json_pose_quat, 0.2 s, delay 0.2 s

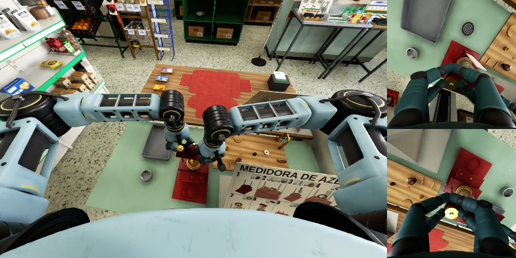R 309 -66 251, 0 -1 -100, -25 97 -1, 0, tips 18 -8 127, 19 3 125, -19 18 131, -19 -18 131. L 365 52 251, -1 0 -100, 26 -97 -1, 0, tips 19 6 128, 19 -5 127, -19 -18 131, -19 18 131. Base. Camera 125 -2 729, 55 -1 -84, -2 -100 0
{"right": {"position": [0.309, -0.066, 0.251], "rotation": [0.000, 0.128, -0.992, 0.003], "gripper": 0.000, "thumb": [0.018, -0.008, 0.127], "index": [0.019, 0.003, 0.125], "middle": [-0.019, 0.018, 0.131], "ring": [-0.019, -0.018, 0.131]}, "left": {"position": [0.365, 0.052, 0.251], "rotation": [0.002, -0.992, -0.129, 0.003], "gripper": 0.000, "thumb": [0.019, 0.006, 0.128], "index": [0.019, -0.005, 0.127], "middle": [-0.019, -0.018, 0.131], "ring": [-0.019, 0.018, 0.131]}, "base": [0.000, 0.000, 0.000]}

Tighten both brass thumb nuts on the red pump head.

{"right": {"rotation": [0.000, 0.112, -0.994, -0.001], "thumb": [0.018, 0.001, 0.122], "index": [0.019, -0.009, 0.117], "middle": [-0.019, -0.012, 0.114], "ring": [-0.019, 0.013, 0.114]}, "left": {"position": [0.365, 0.051, 0.251], "rotation": [0.001, -0.994, -0.113, -0.001], "thumb": [0.019, -0.002, 0.124], "index": [0.019, 0.008, 0.120], "middle": [-0.019, 0.009, 0.119], "ring": [-0.019, -0.009, 0.119]}}
